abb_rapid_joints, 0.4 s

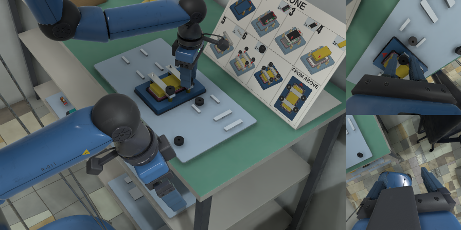R joints -13 -21 132 0 -88 -3, 369 -149 1025, 36 9 -93, 28 -96 2, 94. L joints 11 7 84 0 -91 141, 469 293 898, 0 0 -100, -46 -89 0, 33. Torso joints 845. Base. Camera 324 -647 1723, 8 69 -72, 100 -10 1
T_ROB_R: MoveAbsJ [-12.8,-21.4,131.5,0.2,-88.2,-3.4], vmax, fine, tool0;
T_ROB_R: g_MoveTo 94.0;
T_ROB_L: MoveAbsJ [11.4,6.7,84.4,0.2,-91.2,141.3], vmax, fine, tool0;
T_ROB_L: g_MoveTo 33.4;
Set_torso [845.0];
Set_base [0.0,0.0,0.0];

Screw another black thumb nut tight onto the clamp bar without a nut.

T_ROB_R: MoveAbsJ [-12.7,-21.5,131.6,0.3,-88.1,-3.5], vmax, fine, tool0;
T_ROB_L: MoveAbsJ [11.2,6.6,84.5,0.0,-91.3,108.6], vmax, fine, tool0;
T_ROB_L: g_MoveTo 22.3;
Set_base [0.0,0.2,0.0];
